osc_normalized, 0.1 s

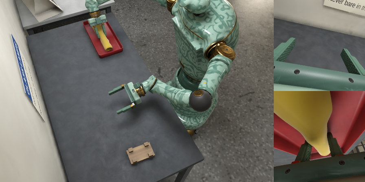R 566 -373 25, -3 59 -81, -100 -3 1, 36. L 677 193 103, 98 -1 -22, -1 -100 0, 110. Base. Camera 833 832 1149, -22 -52 -82, -92 39 0

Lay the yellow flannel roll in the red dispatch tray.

[-0.002, 0.001, 0.002, 0.000, 0.000, 0.000, -0.06, 0.000, 0.000, 0.000, 0.000, 0.000, 0.000, -1.00, 0.000, 0.000, 0.000]
